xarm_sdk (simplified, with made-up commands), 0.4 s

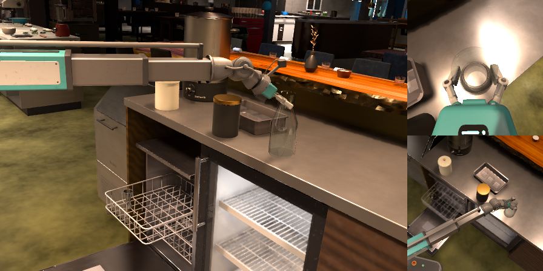R 707 -740 990, 43 -72 -54, -86 -52 1, 54. Camera -474 -1012 1298, 85 40 -34, 45 -89 5
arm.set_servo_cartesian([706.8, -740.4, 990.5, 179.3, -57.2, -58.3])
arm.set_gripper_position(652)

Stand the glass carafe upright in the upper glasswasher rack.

arm.set_servo_cartesian([677.3, -659.9, 1009.2, 179.2, -63.3, -55.9])
arm.set_gripper_position(538)
